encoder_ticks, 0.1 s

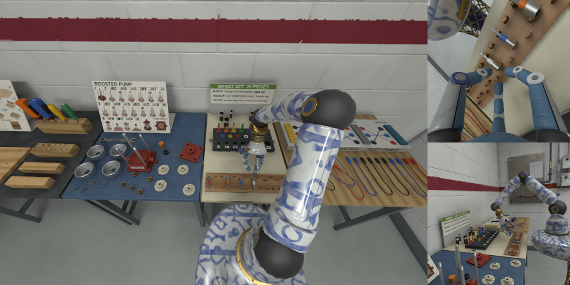R joints 24 40 26 105 -16 70 10, 394 -26 66, -49 0 -87, 87 2 -49, 26, tips 0 -22 147, 18 11 147, -18 11 147. Torso joints 539. Base. Camera 16 153 728, 63 2 -78, 3 -100 0
2318,2499,2348,3245,1861,2841,2166,26,0,-22,147,18,11,147,-18,11,147,539,0,0,2048

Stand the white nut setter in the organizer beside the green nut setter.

2307,2535,2332,3229,1860,2888,2172,27,0,-22,147,18,10,147,-19,11,147,539,0,0,2048
